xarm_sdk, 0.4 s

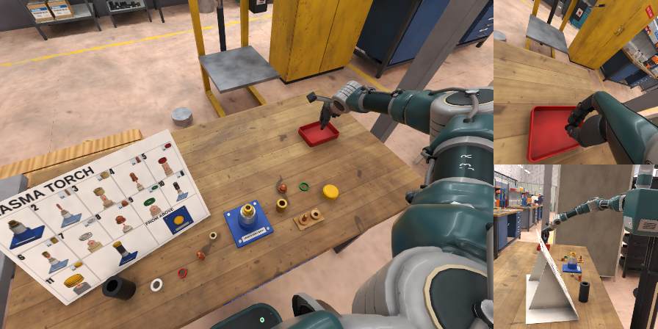R 594 -574 73, 0 0 -100, 82 -57 0, 3, tips 16 37 124, 23 53 125, 7 56 125, -10 43 56, -22 42 51. Base. Head -24 53. Camera 122 -36 658, 55 -24 -80, -40 -92 0
arm.set_servo_cartesian([593.6, -574.0, 73.2, 179.9, 0.1, 55.4])
arm.set_gripper_position(26)
arm.move_thumb(15.7, 36.6, 124.4)
arm.move_index(23.5, 53.4, 125.0)
arm.move_middle(6.6, 55.5, 125.2)
arm.move_ring(-9.9, 43.4, 55.9)
arm.move_little(-22.2, 42.1, 51.2)
base.move(0.0, 0.0, 0.0)
head.move(-23.7, 52.6)

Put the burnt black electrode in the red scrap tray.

arm.set_servo_cartesian([594.2, -573.3, 67.5, 179.9, 0.1, 55.4])
arm.set_gripper_position(0)
arm.move_thumb(14.7, 47.5, 121.3)
arm.move_index(22.9, 51.6, 124.3)
arm.move_middle(5.8, 46.5, 120.4)
arm.move_ring(-10.0, 43.6, 55.5)
arm.move_little(-21.2, 41.4, 52.0)
